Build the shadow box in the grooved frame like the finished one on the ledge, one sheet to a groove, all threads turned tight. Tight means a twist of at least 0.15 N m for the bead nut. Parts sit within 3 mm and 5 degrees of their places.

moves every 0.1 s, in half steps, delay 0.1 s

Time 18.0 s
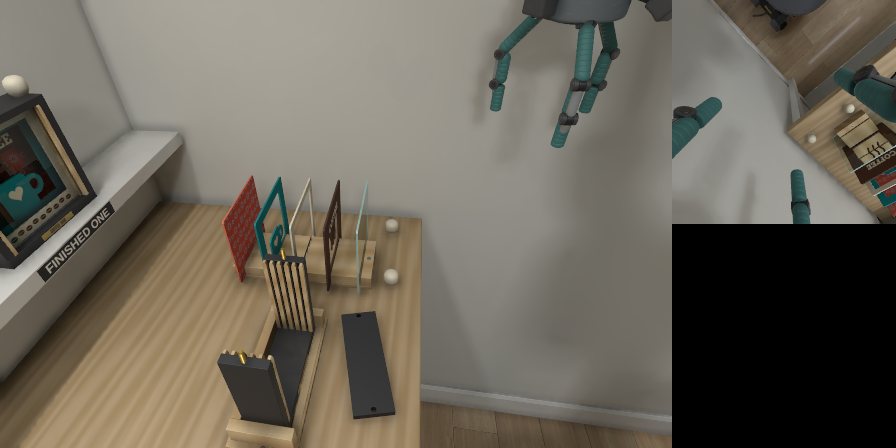C539 R571565383500600501484501401128e597468335

hold
B500497506
B500489521
B500478538
B499471551
B498468557
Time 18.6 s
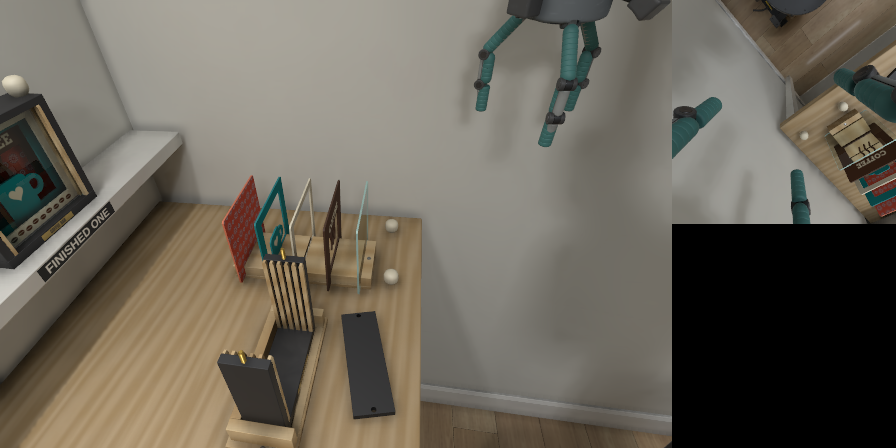C539 R563565385500600501494501400128e594468340

B497470554
B497477543
B498488525
hold
hold
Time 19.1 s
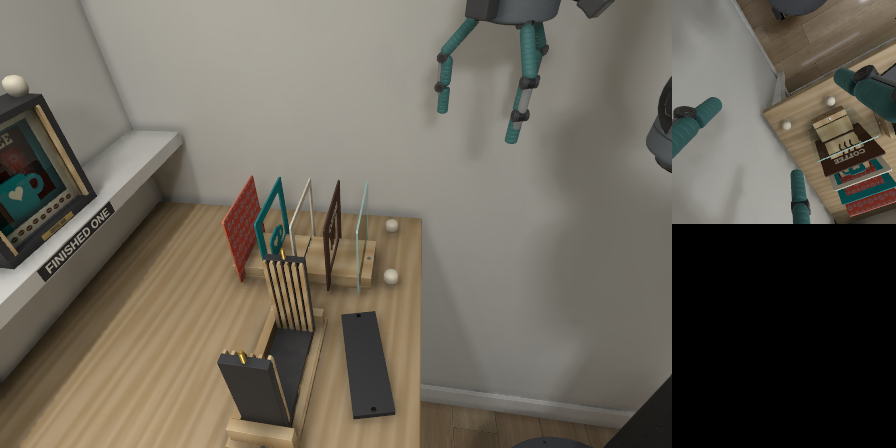C539 R553565387500600500507500400128e590468346

hold
hold
hold
hold
hold
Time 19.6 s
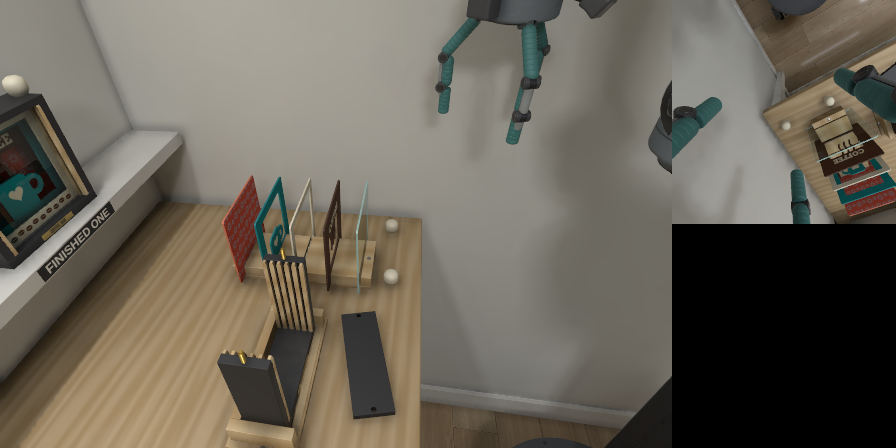C539 R554565386500600501507501400128e590468346

hold
hold
hold
R500502500e498494503
Re494486506
Re491478507
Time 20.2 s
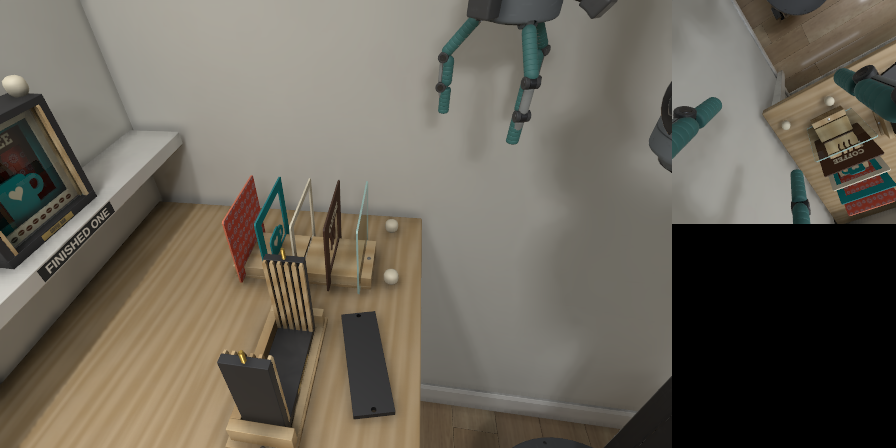C539 R554565386500600501507501400128e590467346

Re489472510
Re487468513
Re486466515
Re485464517
Re485464517
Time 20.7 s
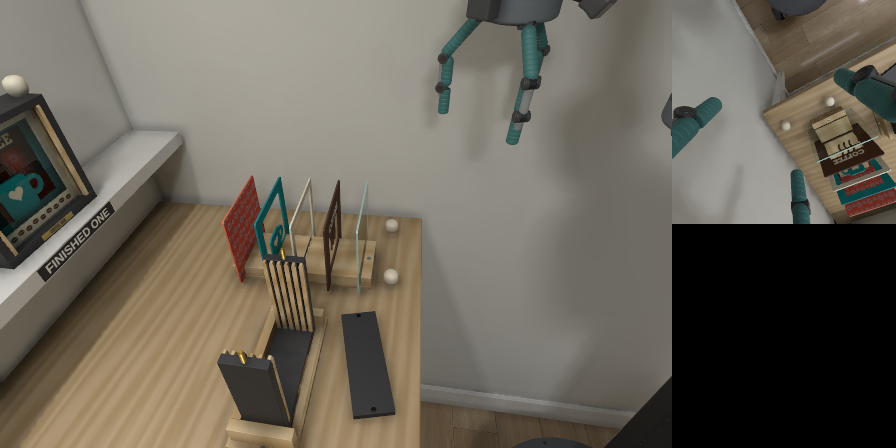C539 R553566386500600500507500400128e586458350

Re485468517
Re486472515
R500498500e488476512
Re490482508
R500498500
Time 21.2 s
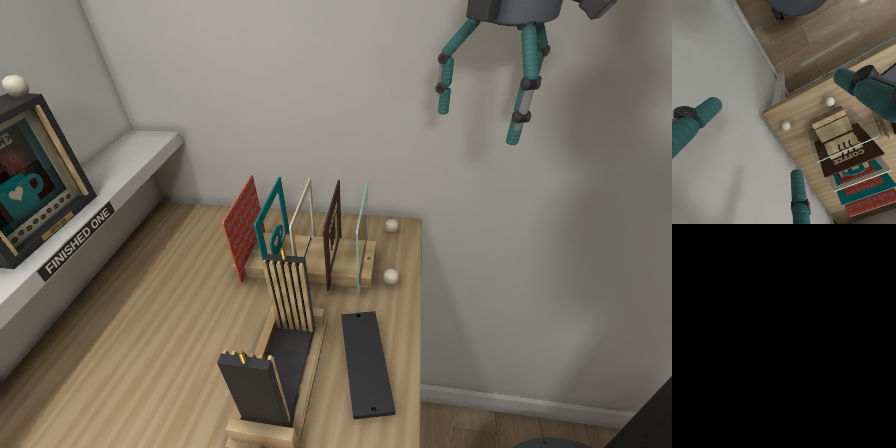C539 R553566386500600500507500400128e582451354

hold
hold
R487498502
R468500502500498500495
R442504503503490499500
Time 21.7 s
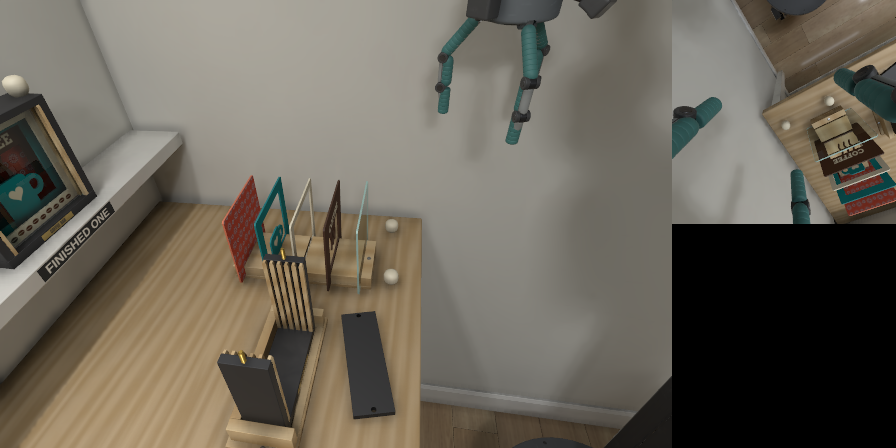C539 R552565386500600500507500400128e580451355

R419506503503482499488
R406506502503472502500
R400506503505464503493
R399504505505458503500
R399504505507454504491
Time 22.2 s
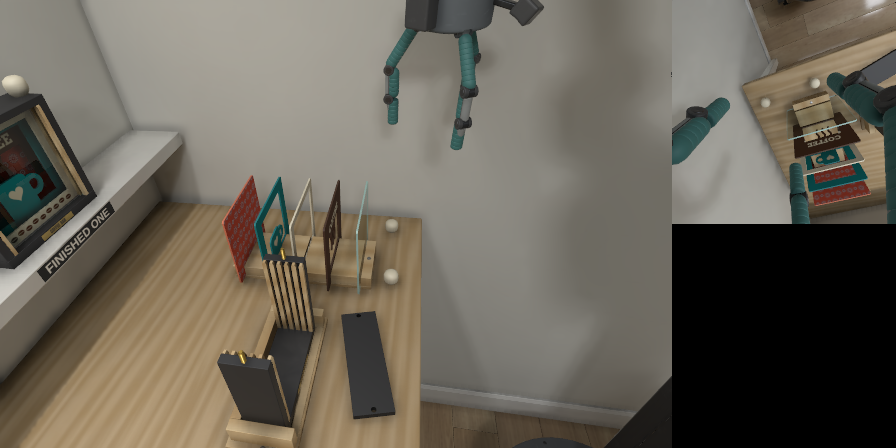C539 R528567387499600503531503405110e563456357

R397506504507452504500
R398506502506452506490
R399506505506452506500
R399504505506452506490
R396506503505452508500
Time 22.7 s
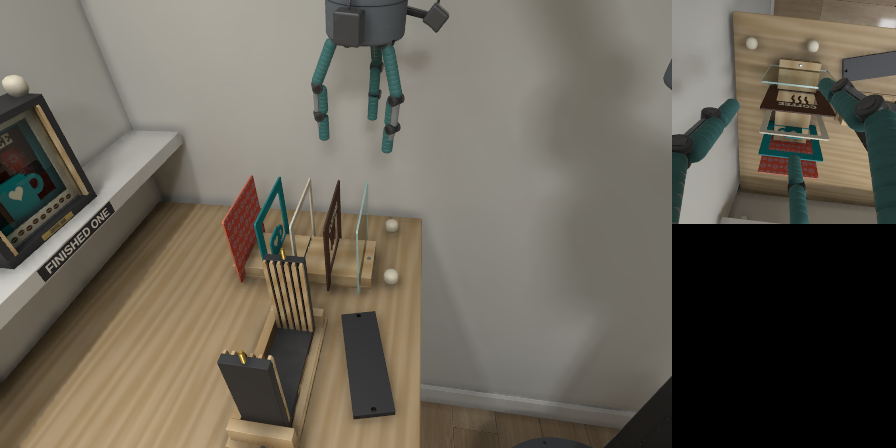C539 R500569388494600507570509429096e546465358

R396508503504452509490
R397512504504452509500
R401518506504454509491
R404530505504460509500
R408542506502464508496
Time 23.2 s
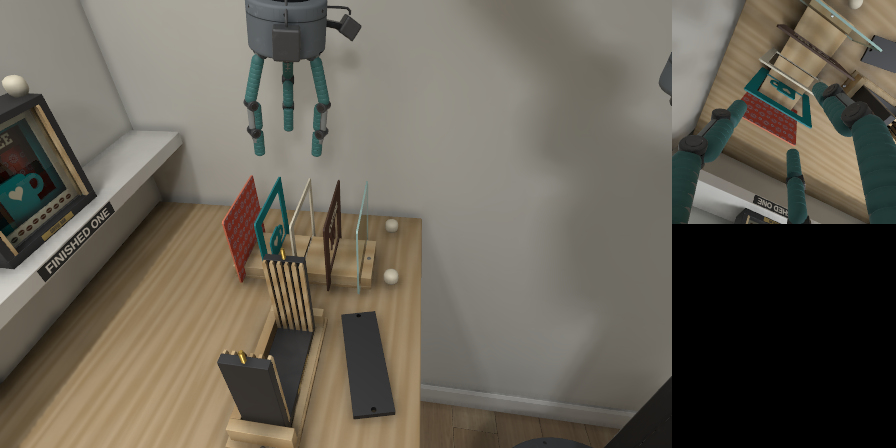C539 R472572388486599505593515467078e530480360

R422554505501472505500
R442562507501482505500
R466552506501490505500
R485534505
R497516505
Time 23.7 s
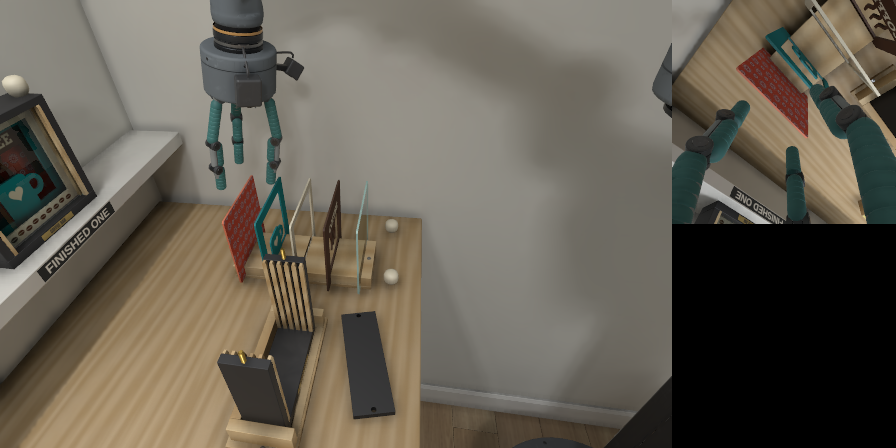C539 R456587389482598502597518486076e520497362

hold
hold
hold
R497506501500502500491
R492512502500502500480
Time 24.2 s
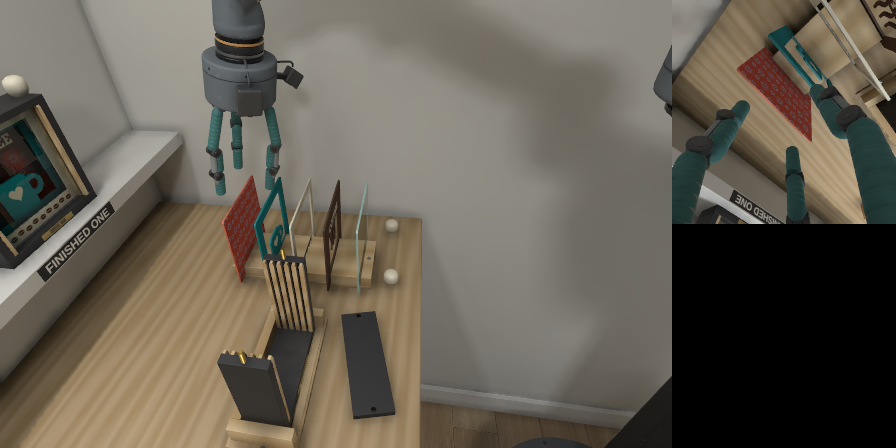C539 R456588389481598503597519485076e520498362

R489516503
R487516502500500500476
R486516503
R488516504500502500481
R489518503
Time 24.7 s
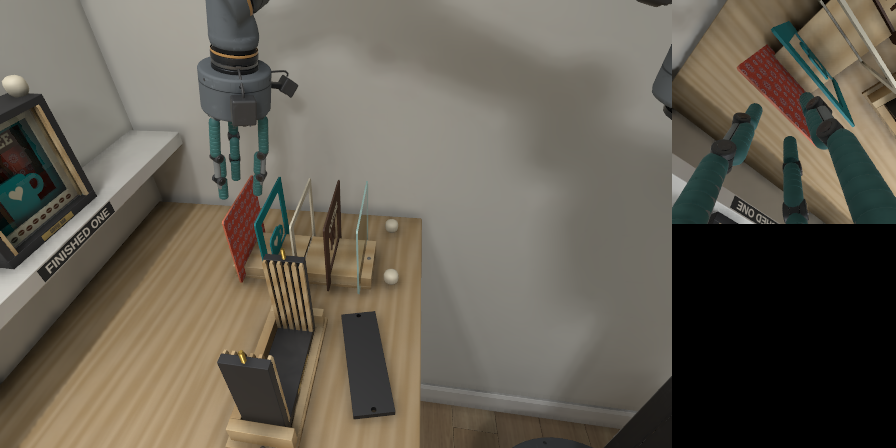C539 R453592390481598503597519484045e517505362

R490520501500500500484
R495518501
R496516500500500500472
R496512502
hold
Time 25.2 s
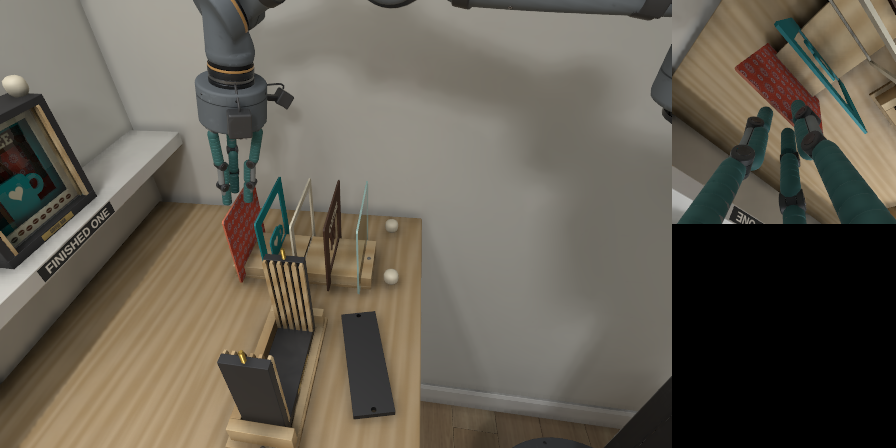C539 R451597390482598503597518484019e515511362

hold
R500500500
hold
hold
R500486500
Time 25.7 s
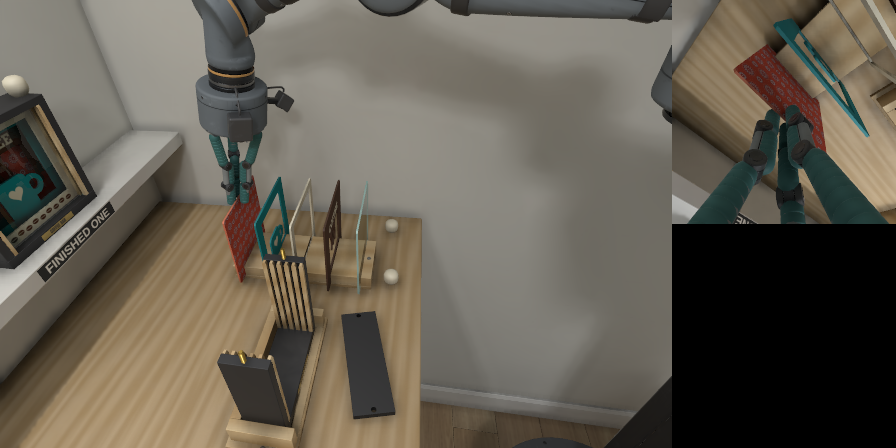C539 R451598390482598503597518484009e515512362

R501468498
R505440499
R512416500500500500500
R517402499499500497500
R523400493499500495500
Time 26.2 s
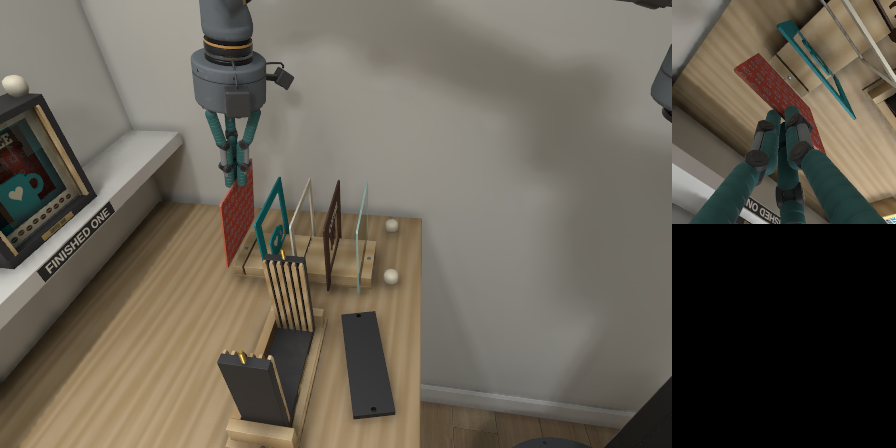C539 R453583390482598503597518484007e518499361

R522400483498500492500
R524404472498500492500
R524412456499500490500
R526420441499498490500
R524434426498498492500
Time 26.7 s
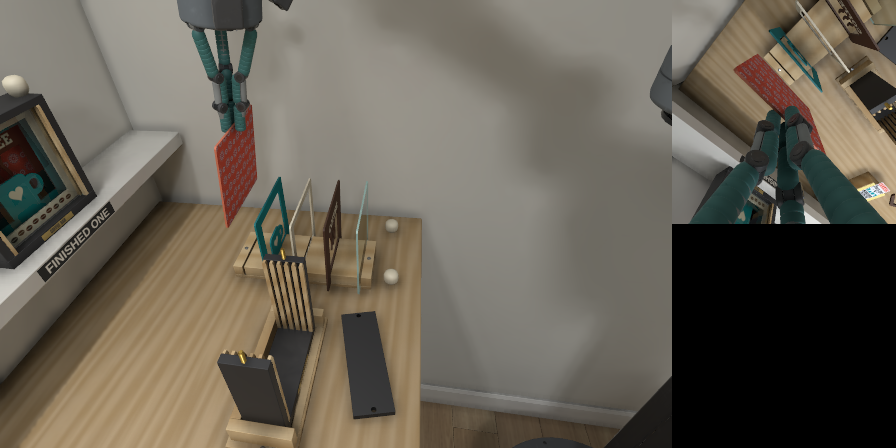C539 R459557383488599502598512484007e521485354

R523450411498500492500
R519468402499500490500
R518482396499500490500
R514492394498500492500
R514498399498500492500
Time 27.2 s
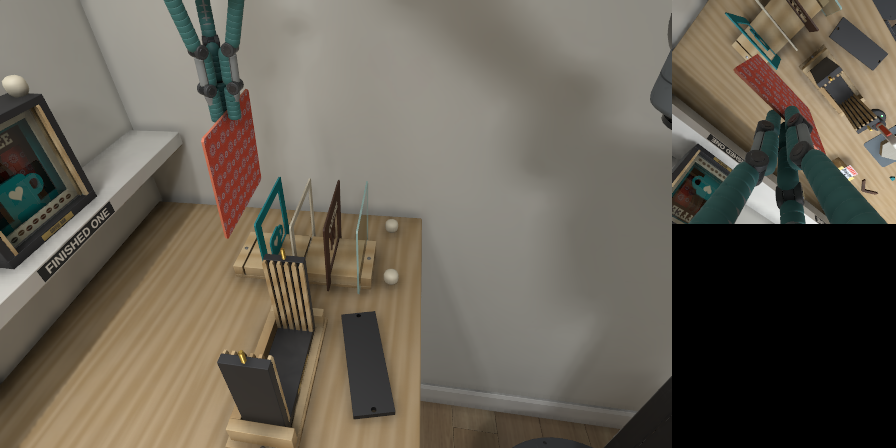C539 R464547357495600501599505484007e525472339

R514502403498500492500
R511506407e506484459
R509510419498500496500
R508512440
R506516459
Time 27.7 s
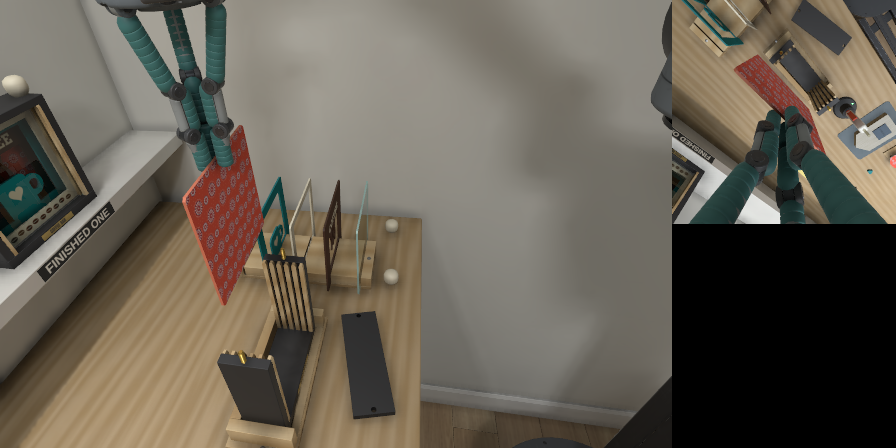C539 R467548333500600500599500484007e526468328

R503518476
R502512489
R499504497
hold
hold
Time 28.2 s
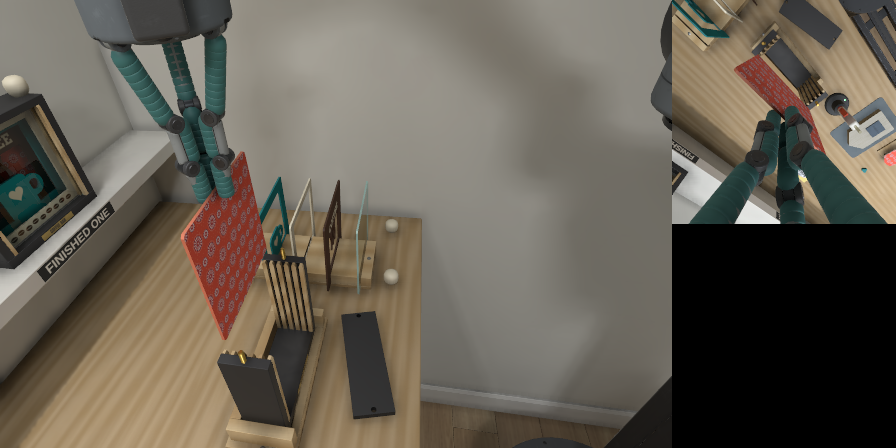C539 R468551328500600500599500484007e526468326

R500510500
R502520501
R502524501
R500524500
R500520500
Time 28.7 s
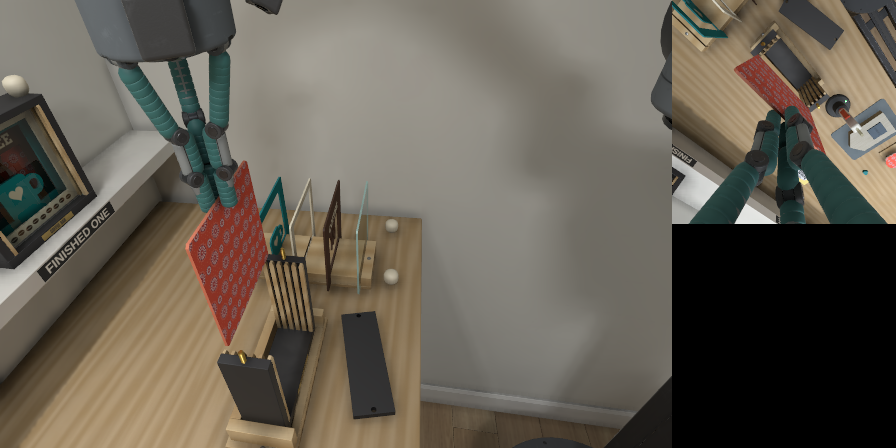C539 R468556328500600500599500485007e525469326

R499520502
R500534500
R500552500
R500568500
R499578502
